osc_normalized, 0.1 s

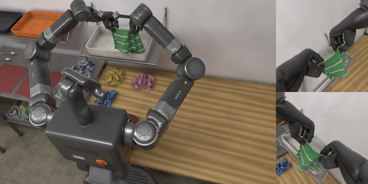R 513 -42 574, 7 24 -97, 95 27 13, 0, tips 17 45 122, 20 60 126, 5 58 125, -13 54 122, -28 56 109. L 515 55 574, 5 -24 -97, -94 31 -13, 0, tips 15 -46 121, 21 -59 125, 4 -57 124, -12 -55 122, -28 -56 109. Base. Camera -396 -380 1293, 59 23 -78, 25 -96 -10

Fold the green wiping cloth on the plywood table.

[-0.093, -0.061, 0.008, 0.000, 0.000, 0.000, 1.00, 0.000, 0.000, 0.000, 0.000, 0.000, 0.000, 0.000, 0.000, 0.000, 0.000, 0.000, 0.000, 0.000, 0.000, 0.000, -0.095, -0.065, 0.007, 0.000, 0.000, 0.000, 1.00, 0.000, 0.000, 0.000, 0.000, 0.000, 0.000, 0.000, 0.000, 0.000, 0.000, 0.000, 0.000, 0.000, 0.000, 0.000, 0.000, 0.000, 0.000]
